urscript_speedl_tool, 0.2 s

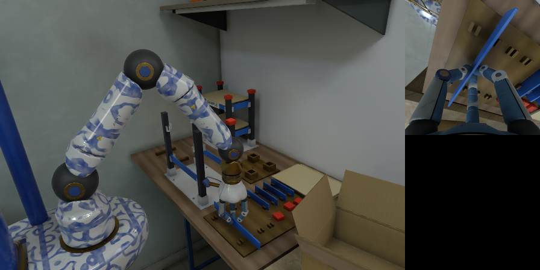R 57 619 739, 0 100 0, 86 -1 51, 1, tips 0 -11 147, 6 5 146, -6 5 146. Base. Camera 649, -3 40 92, 100 7 0

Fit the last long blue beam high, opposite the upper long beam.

speedl(in_tool([0.024, -0.023, -0.107, 0.00, 0.00, 0.00]), a=5)
rq_move(255)
set_thumb([0.000, 0.000, 0.000])
set_index([0.000, 0.000, 0.000])
set_middle([0.000, 0.000, 0.000])
set_base([0.000, 0.000, 0.00])
